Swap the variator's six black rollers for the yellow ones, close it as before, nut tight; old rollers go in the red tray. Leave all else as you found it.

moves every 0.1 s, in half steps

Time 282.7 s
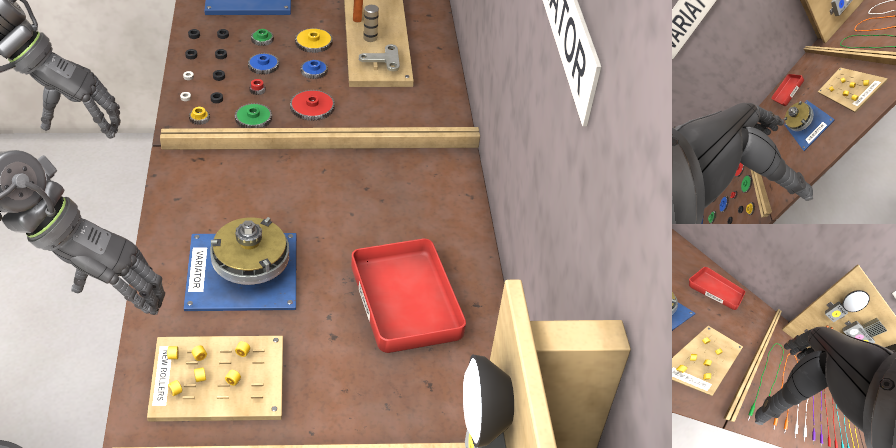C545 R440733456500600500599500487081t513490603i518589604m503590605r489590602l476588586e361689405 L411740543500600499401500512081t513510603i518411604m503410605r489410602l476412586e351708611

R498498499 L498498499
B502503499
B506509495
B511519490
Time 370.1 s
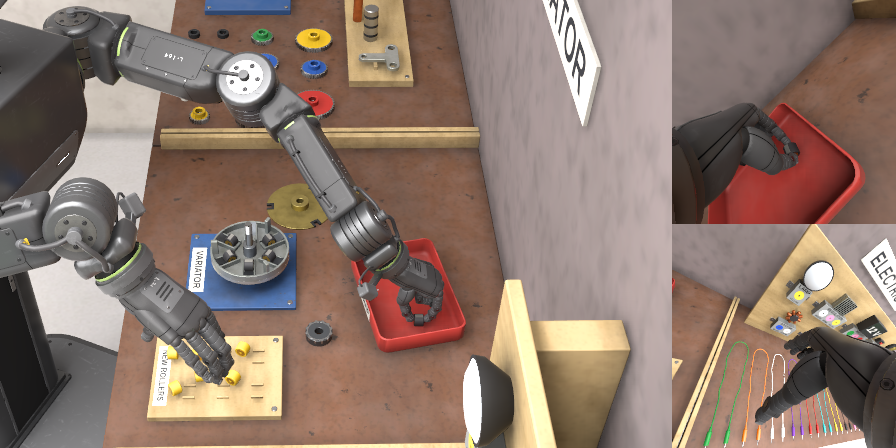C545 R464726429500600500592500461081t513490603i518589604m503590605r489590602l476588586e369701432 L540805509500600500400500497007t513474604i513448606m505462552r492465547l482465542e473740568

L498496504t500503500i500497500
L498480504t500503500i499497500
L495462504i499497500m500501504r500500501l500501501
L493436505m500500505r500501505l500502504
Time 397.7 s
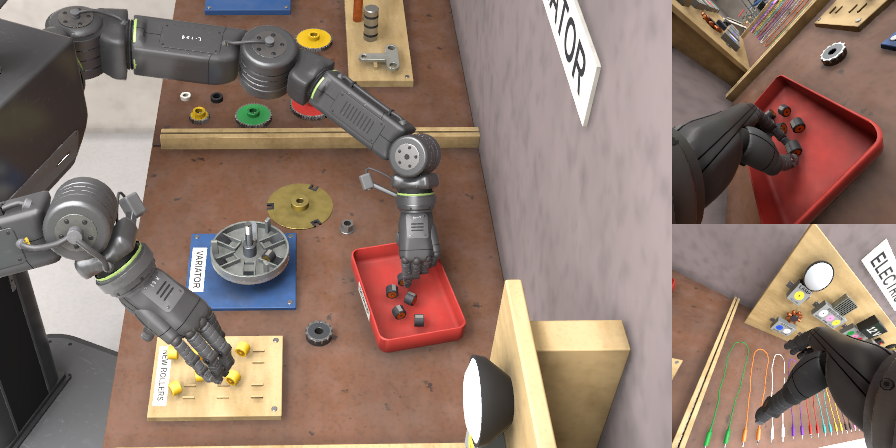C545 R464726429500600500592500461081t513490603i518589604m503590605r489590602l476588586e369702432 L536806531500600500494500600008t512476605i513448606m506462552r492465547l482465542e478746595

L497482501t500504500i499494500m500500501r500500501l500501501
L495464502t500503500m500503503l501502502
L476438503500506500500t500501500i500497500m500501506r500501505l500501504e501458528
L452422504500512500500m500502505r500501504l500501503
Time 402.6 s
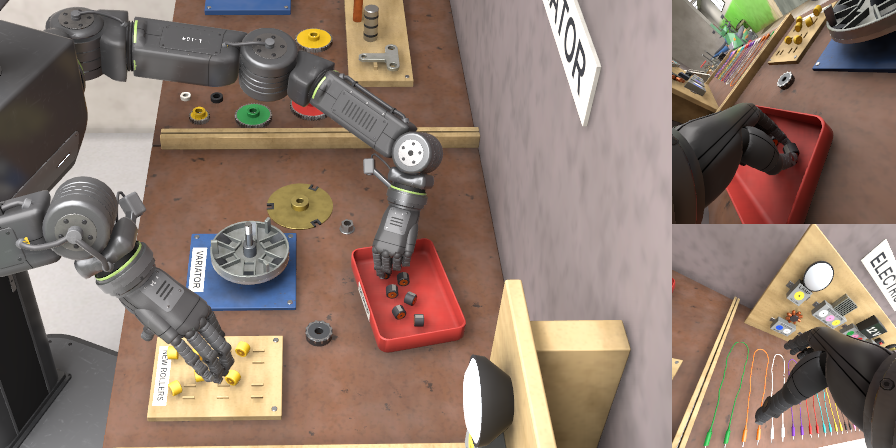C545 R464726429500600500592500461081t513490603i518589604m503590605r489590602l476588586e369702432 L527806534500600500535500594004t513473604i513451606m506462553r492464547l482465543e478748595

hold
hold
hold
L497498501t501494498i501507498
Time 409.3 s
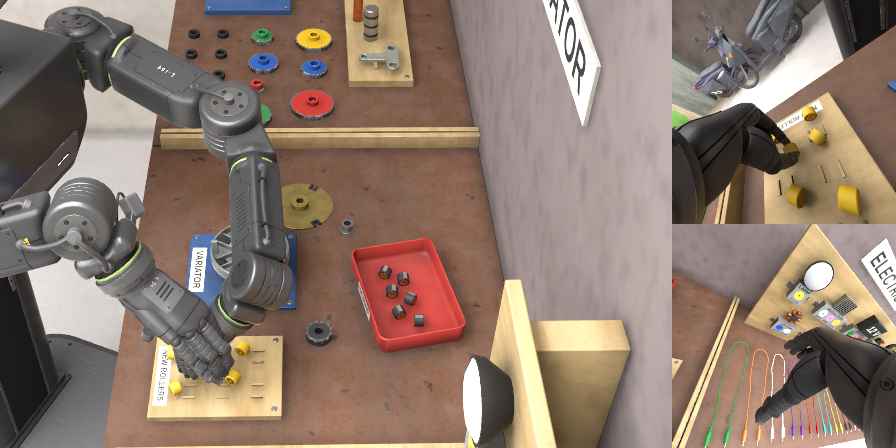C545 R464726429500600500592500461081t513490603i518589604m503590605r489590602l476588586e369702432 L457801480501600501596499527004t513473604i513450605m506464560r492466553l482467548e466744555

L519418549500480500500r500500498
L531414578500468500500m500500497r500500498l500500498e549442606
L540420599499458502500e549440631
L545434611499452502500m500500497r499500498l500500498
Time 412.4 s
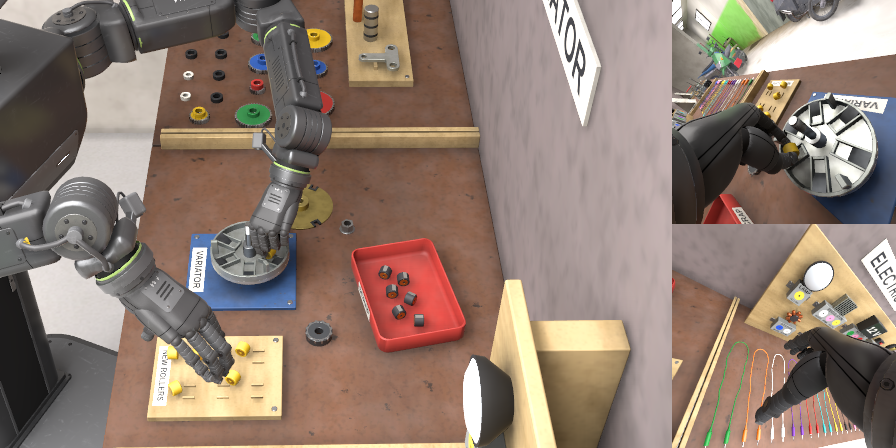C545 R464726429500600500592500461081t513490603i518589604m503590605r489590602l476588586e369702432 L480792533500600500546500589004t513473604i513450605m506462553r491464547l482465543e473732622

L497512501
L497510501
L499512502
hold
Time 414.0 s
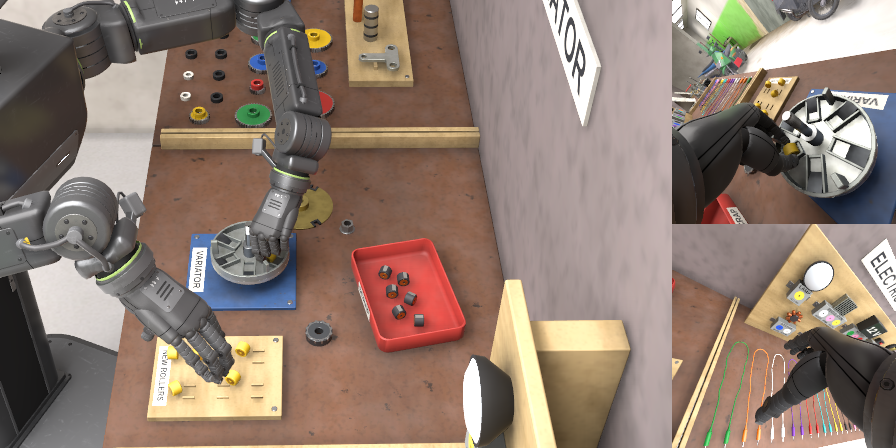C545 R464726429500600500592500461081t513490603i518589604m503590605r489590602l476588586e369702432 L480795533500600500546500589010t512476604i513446606m506462553r491464547l482465543e473734621

L498462499t500502500i500496500m500501506r500501503l500501502e499478497
L496444495500502500500t500501500m500500504r501502504l501502504
L488434484500504500500m500500502r500501505l500501502
L472436455500512500500m499500502r500500503l501502503
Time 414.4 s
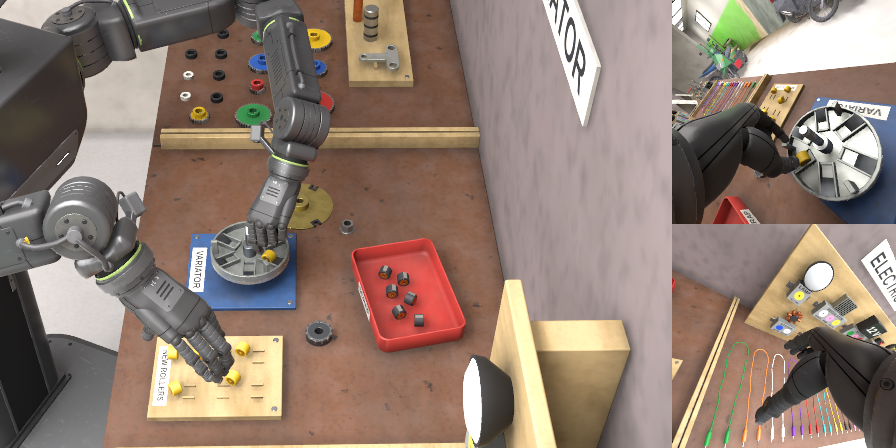C545 R464726429500600500592500461081t513490603i518589604m503590605r489590602l476588586e369702432 L479786531500600500547500588013t512478604i513443606m506463558r492466553l482467547e473730621

L457446424500518500500r500499503
L442460396500526500500r500500502l501501502e521476393
L435474381500528500500m500500502
L432484374500530500500
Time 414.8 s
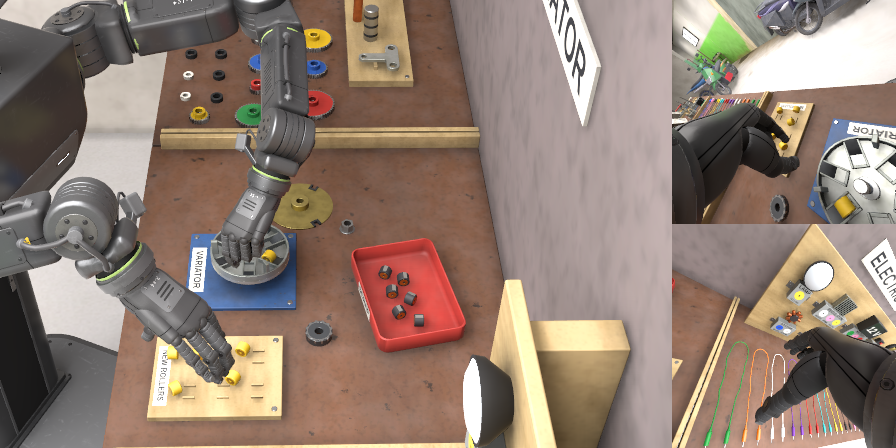C545 R464727429500600500592500461081t513490603i518589604m503590605r489590602l476588586e370702432 L470780514500600500559500581013t512478604i513443606m505463560r492466555l482468549e476726607

L428494372500530500500m500500502r500500501l500499501e505504360
L428500372500530500500m500500502e495508354
L427508374498532499500e484514353
L429516375497530501500e474526354
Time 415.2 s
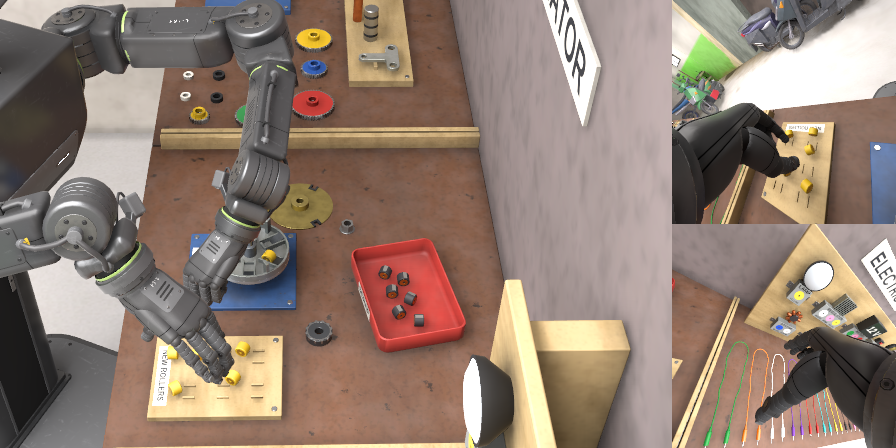C545 R464726429500600500592500461081t513490603i518589604m503590605r489590602l476588586e369702432 L459780493500600501572499569012t512478604i513443606m505464562r492466556l482467550e476726583

L430524378497530501500e463534357
L436538388497528501500
L445550404498524499500
L462560436498516499500e465566422
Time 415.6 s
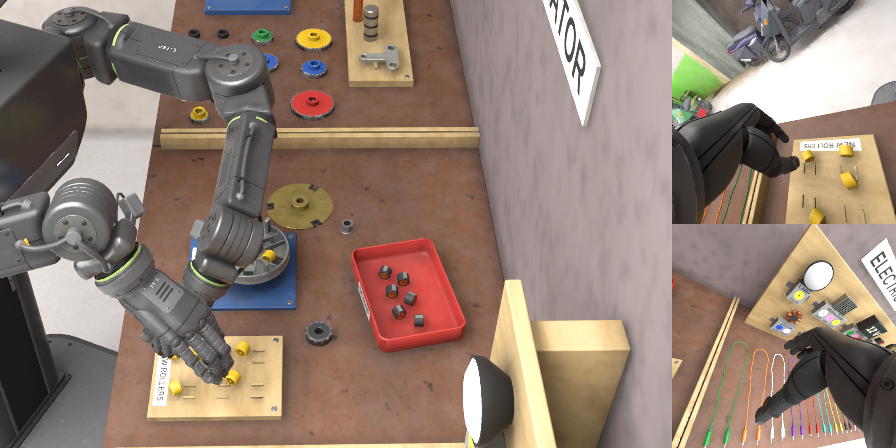C545 R464726428500600500592500461081t513490603i518589604m503590605r489590602l476588586e369702432 L449786475500600501582500557012t512478604i513443606m505464562r492466556l482467550e470732561

Re504502500 L480562466e479570459
L494552490e491562484
L500536500e496544495
hold
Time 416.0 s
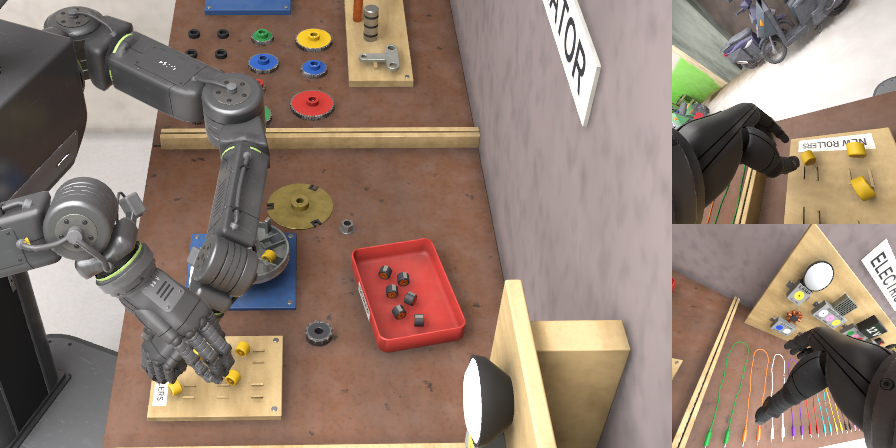C545 R464726429500600500592500461081t513490603i518589604m503590605r489590602l476588586e370702432 L448794472500600501583500555012t512478604i513443606m505464562r492466556l482467550e467742556

L498508504
hold
hold
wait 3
L504512505e498520499
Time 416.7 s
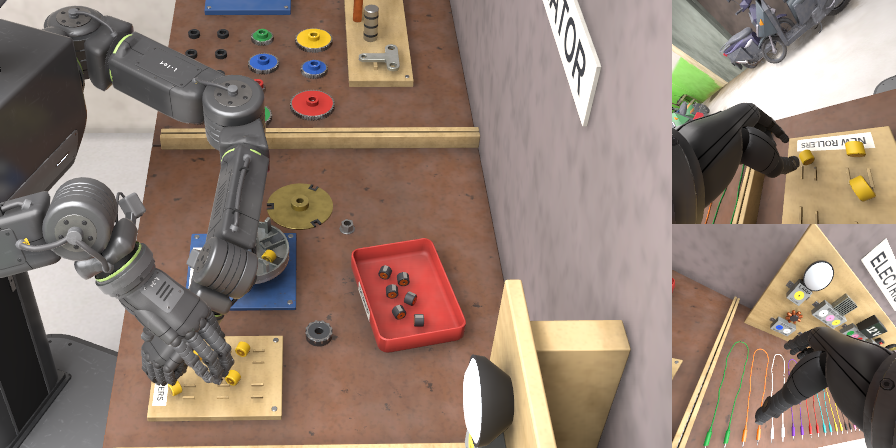C545 R464726429500600500592500461081t513490603i518589604m503590605r489590602l476588586e369702432 L448795472500600501583500555012t512478604i513443606m505464562r492466556l482467550e467743556

L508524507498498499500e500534504
L508536507
L506540506
L502534505
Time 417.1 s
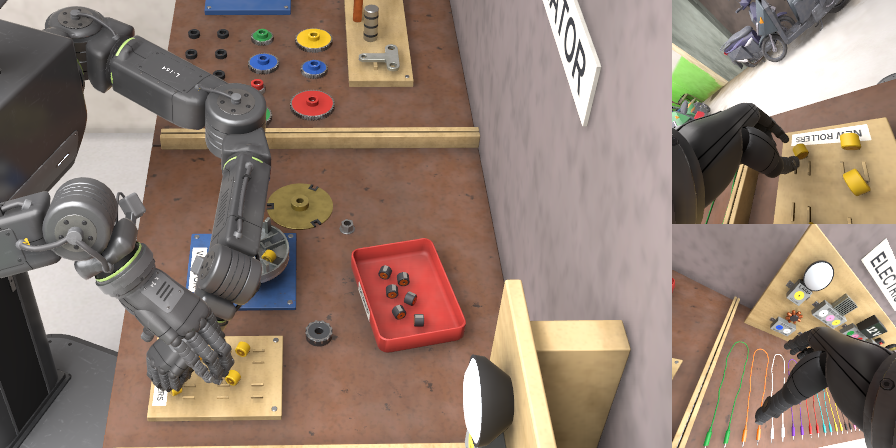C545 R464726429500600500592500461081t513490603i518589604m503590605r489590602l476588586e370702432 L449800473500600500583500556012t512478604i513443606m505464562r492466556l482467550e467748557

L500526504
hold
hold
hold
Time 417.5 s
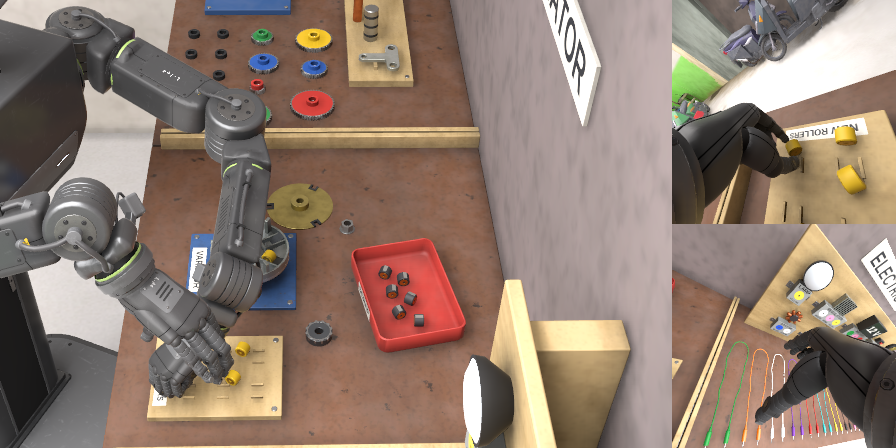C545 R464726429500600500592500461081t513490603i518589604m503590605r489590602l476588586e370702432 L449804473500600500583500556012t512478604i513443606m505464562r492466556l482467550e467750557

hold
L499500502t500497500i500504500
Lt500495500i500506500
Lt500495500i500506500
Lt500495500i500506500
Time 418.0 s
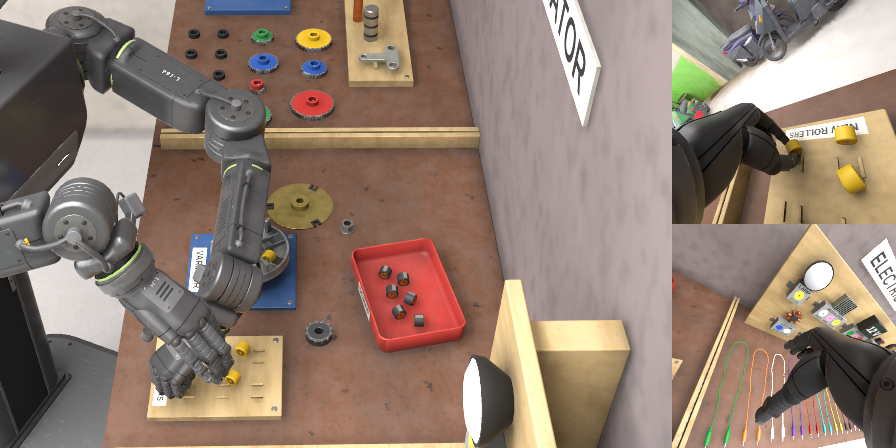C545 R464726429500600500592500461081t513490603i518589604m503590605r489590602l476588586e370702432 L449804473500600500583500556006t512474605i513448606m505464562r492466556l482467550e467750557

Lt500495500i500506500
Lt501497499i501505498
L498500504t501493497i502509496m500500498r500500498l500500499
L498498504t501488496i502512495m500500497l500500498
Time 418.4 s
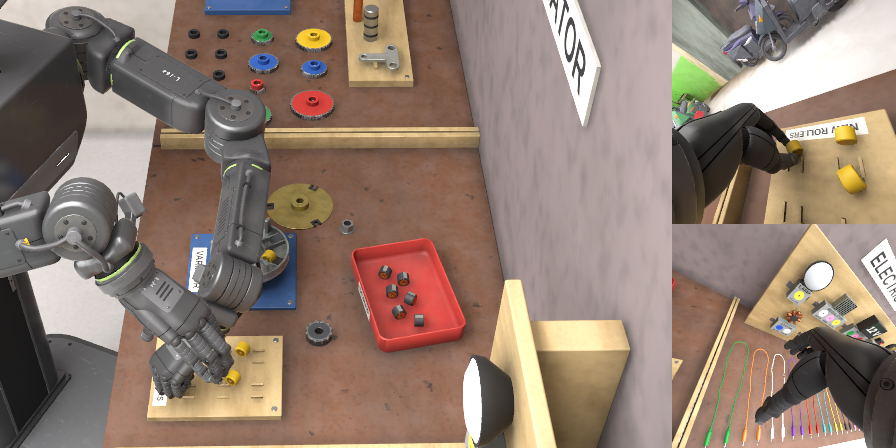C545 R464726429500600500592500461081t513490603i518589604m503590605r489590602l476588586e370702432 L449804473500600500583500556004t513474605i513450605m505463562r492466555l482467550e467750557

L498484504t501487496r500500497l501500498
L499464506m500500497l501500498
L503438520498498499500r500500498l501499498
L506418540496492498500m500500497r500500498l500500498
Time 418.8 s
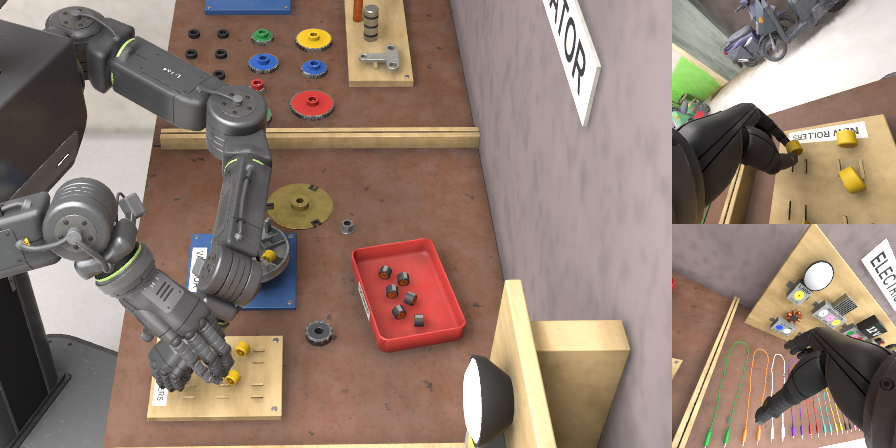C545 R464727429500600500592500461081t513490603i518589604m503590605r489590602l476588586e370702432 L449799474501600500583500556004t512473604i513450605m505463558r492466552l483467547e468748558

L513412568493486496500e544446587
L519418595489482494500m500500497r500500498l500500498e549442615
L524432615489478492500
L525446627489476492500m500500498r500500498l500499498
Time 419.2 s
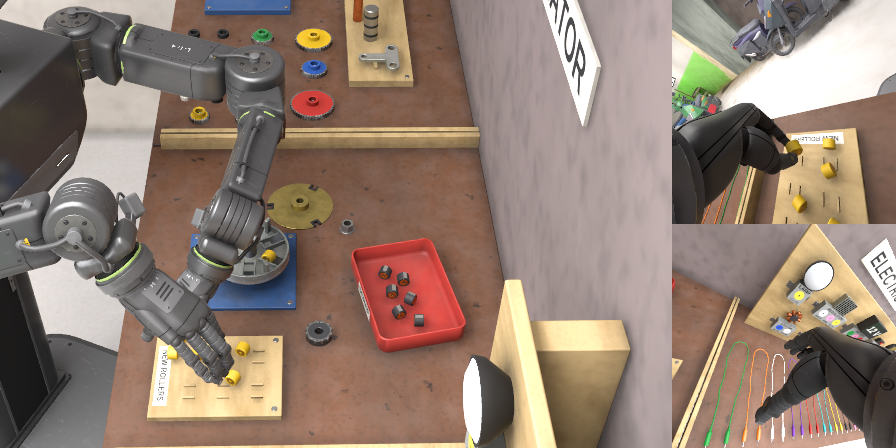C545 R464727429500600500592500461081t513490603i518589604m503590605r489590602l476588586e370702432 L452786486504600495577500564004t512473604i513450605m505463555r492466550l482467545e475739575

L525458634490474490500
L526470637491474491500m500499498r500499498
L525482639491474491500e494478663
L527490640491472488500
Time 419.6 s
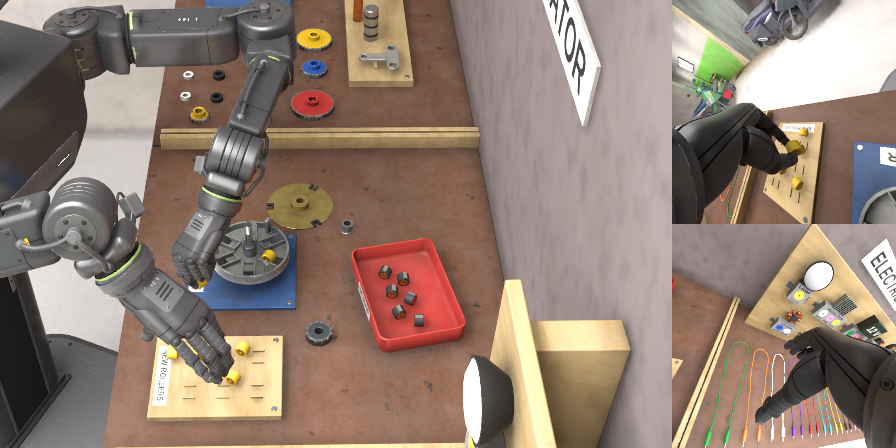C545 R464726429500600500592500461081t513490603i518589604m503590605r489590602l476588586e370702432 L457780507511599490567500574004t512473604i513450605m505462553r492465548l482466543e478735601

L527502640491472488500
L526512637492472489500
L525526630492474489500
L523538617495478488500
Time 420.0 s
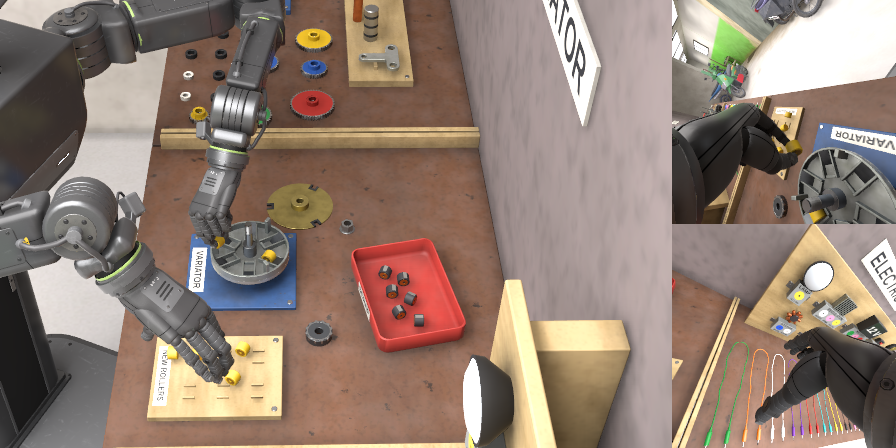C545 R464726429500600500592500461081t513490603i518589604m503590605r489590602l476588586e370702432 L462782529520597486554501584004t512473604i513450605m505462553r492465548l482466543e471735627

L517548586496484491500t502488496r500499499l500499499
L509550555498490495500e466518554
L504540527e485510524
L501530512
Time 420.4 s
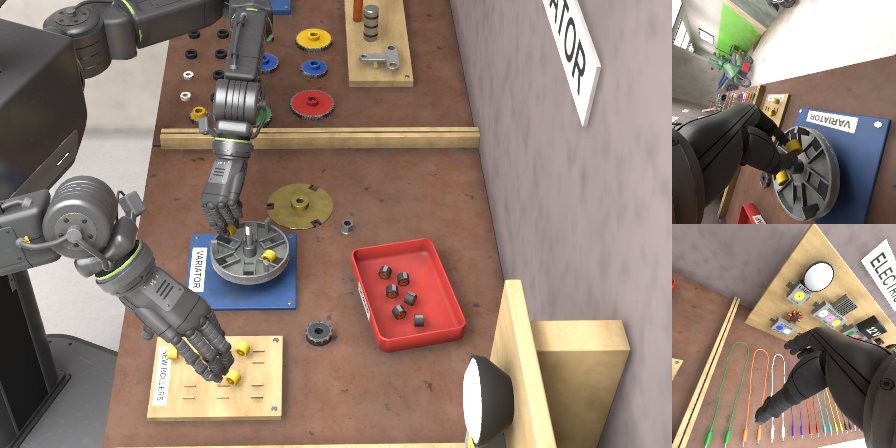C545 R464726429500600500592500461081t513490603i518589604m503590605r489590602l476588586e370702432 L465789541525596486548501588004t513473604i513450605m505462553r492464547l482465542e464738639

hold
hold
hold
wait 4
L500500500
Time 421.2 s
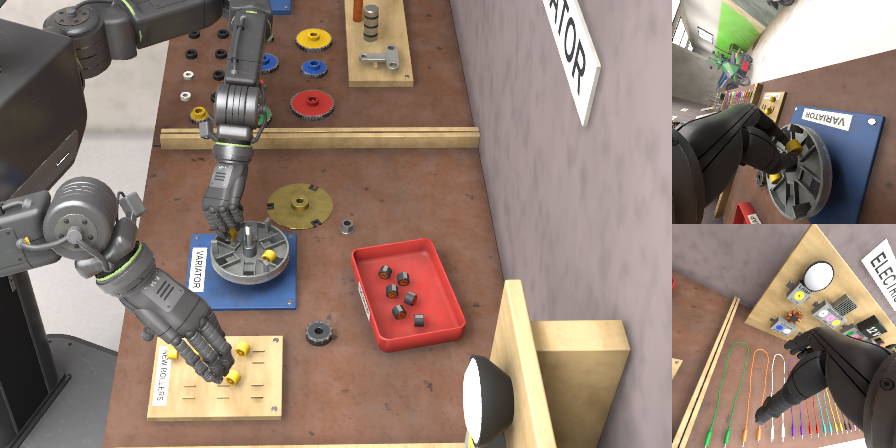C545 R464726429500600500592500461081t513490603i518589604m503590605r489590602l476588586e370702432 L465791541525596486548500588004t513473604i513450605m505462553r492464547l482465542e464739640

L501504498500498500500
L501508498
L498510499
L497510501
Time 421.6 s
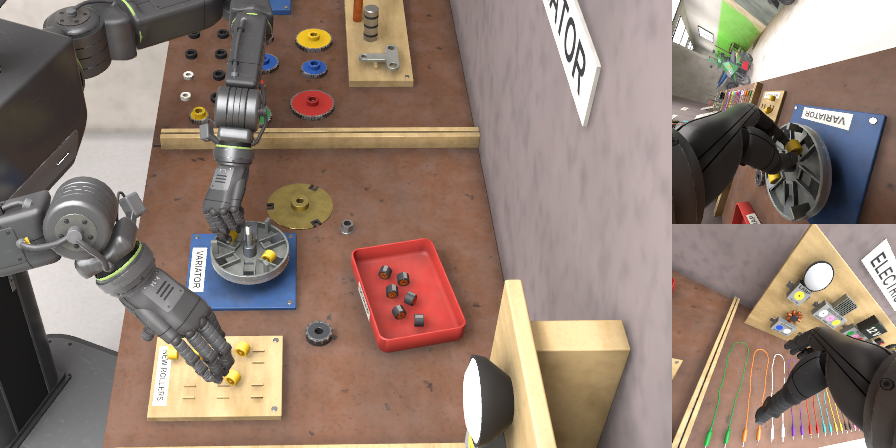C545 R464726429500600500592500461081t513490603i518589604m503590605r489590602l476588586e370702432 L465792541525596487547500588004t513473604i513450605m505462553r492464547l482465542e465739639

L499512502
L499512502
L499512502
L497510501
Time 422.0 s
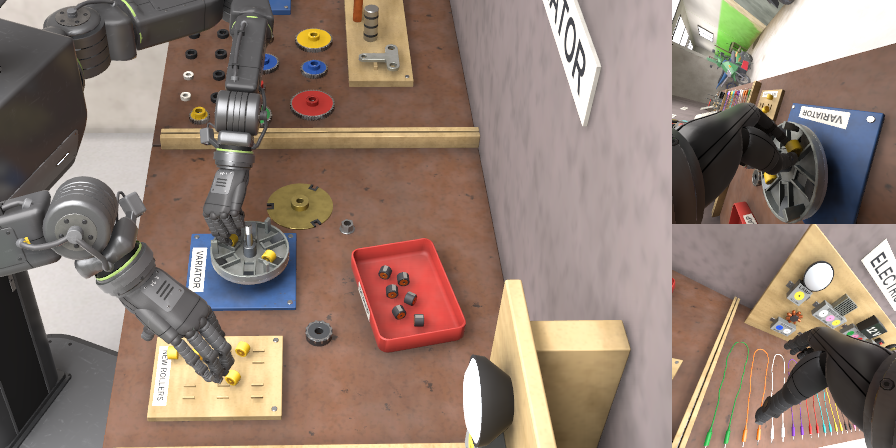C545 R464726429500600500592500461081t513490603i518589604m503590605r489590602l476588586e370702432 L465794541525596487547500588004t513473604i513450605m505462553r492464547l482465542e465740639

hold
hold
hold
L499498502t501491497i501508497
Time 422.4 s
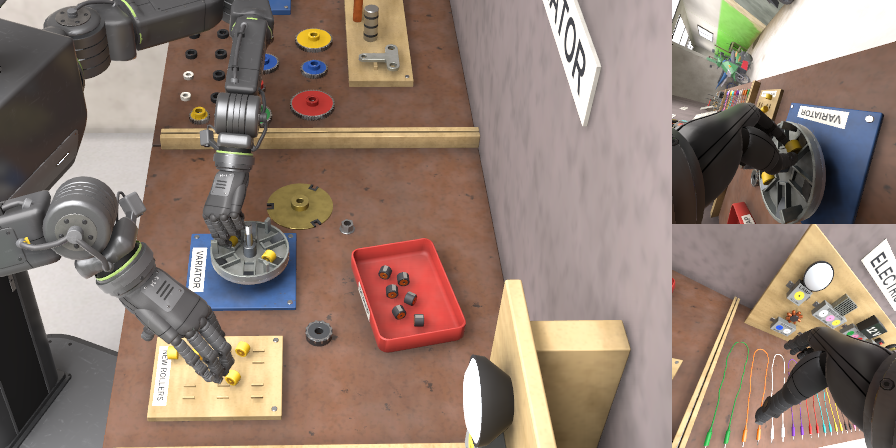C545 R464726429500600500592500461081t513490603i518589604m503590605r489590602l476588586e370702432 L465795541525596487547500588004t513473604i513450605m505462553r492464547l482465542e465740639

Lt500497499i500503499
Lt500501500i500499500
Lt500501500i500499500
Lt500502500i500498500
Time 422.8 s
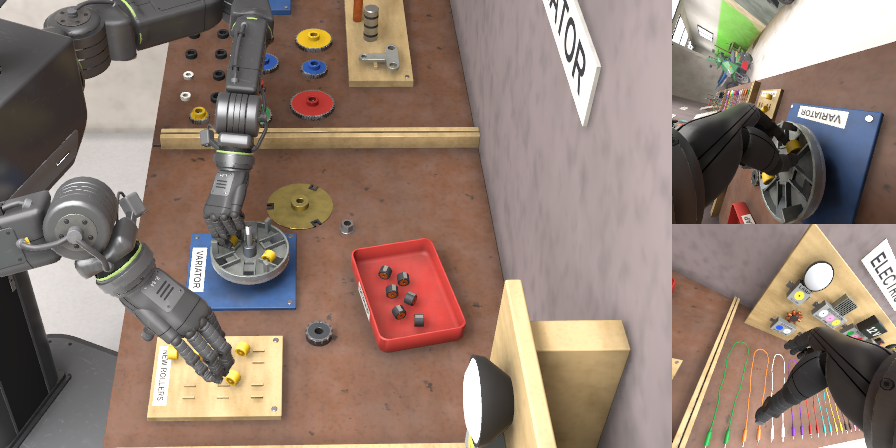C545 R464726429500600500592500461081t513490603i518589604m503590605r489590602l476588586e370702432 L465795541525596487547500588007t512475604i513448605m505462553r492464547l482465542e465740639

L498496499t500502500i500498500
L497480501t500504500i499497500
L497462501t500502500i499496500m500500502r500501502l500501501
L498438499i500497500m500501505r500502505l500502504
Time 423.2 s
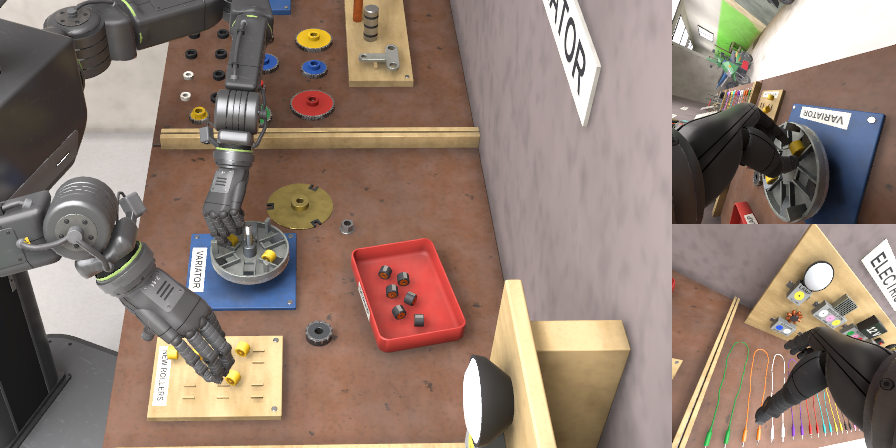C545 R464726429500600500592500461081t513490603i518589604m503590605r489590602l476588586e370702432 L465793541525596487547500588011t512478604i512445605m505462553r492465547l482465543e464739639

L500420491m500501504r500500504l500501503
L505408466503498504500t500501500m500501506r500500502l500500504
L507408436506496510500r500500502l501501503e540452426
L515430401508492515500m500500504l501501503e554454393
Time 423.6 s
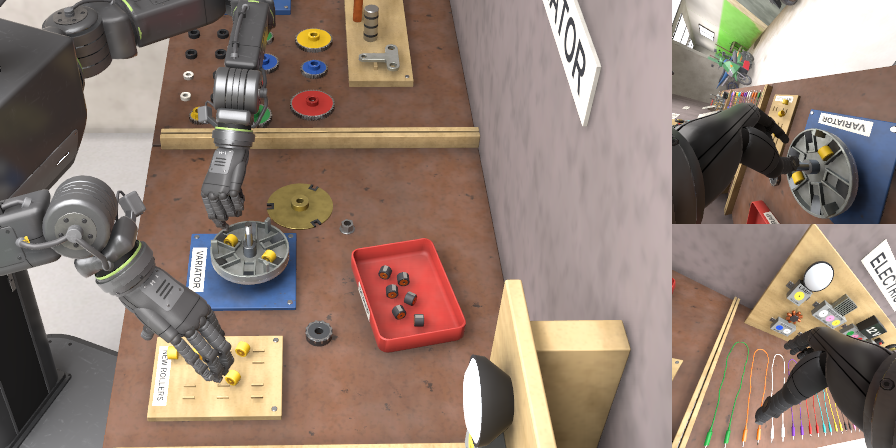C545 R464726429500600500592500461081t513490603i518589604m503590605r489590602l476588586e370702432 L466779537523597488546500589012t512478604i513443605m505464560r492465552l482467547e467734635

L516458377508490518500
L520490363509490521500r500500502l500500501
L519512360509490521500m500500501l500500501
L520534363507490520500
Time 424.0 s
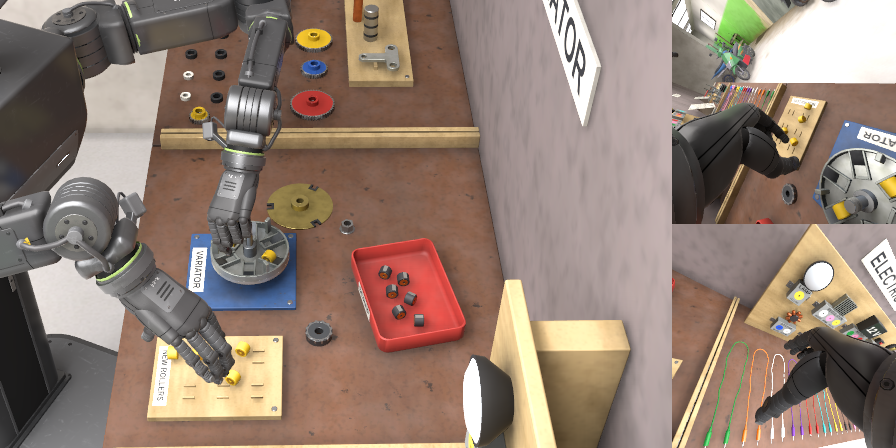C545 R464726429500600500592500461081t513490603i518589604m503590605r489590602l476588586e370702432 L469775516512599495542499591012t512478604i513443605m505464562r492466554l482467549e476730612

L519550369506490519500r500500501e517526359
L516566382505490516500
L514576403504492514500
L509576437502494508500
